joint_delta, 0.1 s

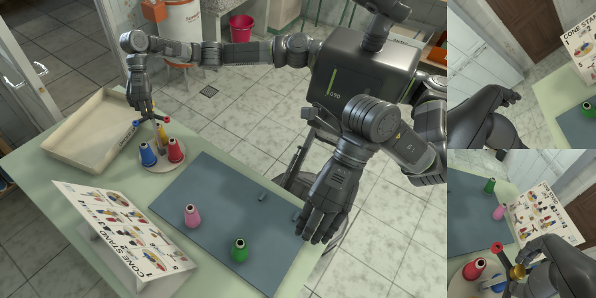R joints 70 63 -25 58 85 -99 -48, 482 -546 248, 0 0 -100, 78 62 0, 29, tips 15 25 125, 23 69 126, 7 69 125, -10 40 66, -21 39 59. L joints 95 8 -46 64 43 -105 37, 603 71 380, 0 0 -100, -100 0 0, 96, tips 15 12 123, 21 -106 124, 4 -106 125, -13 -107 122, -28 -104 102. Torso joints 338. Camera 938 78 941, -51 -36 -78, -56 83 -1

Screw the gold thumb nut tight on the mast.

R615432454326479387253500t500500500i500500500m500500500r500500500l500500500 L500501500502500498501500
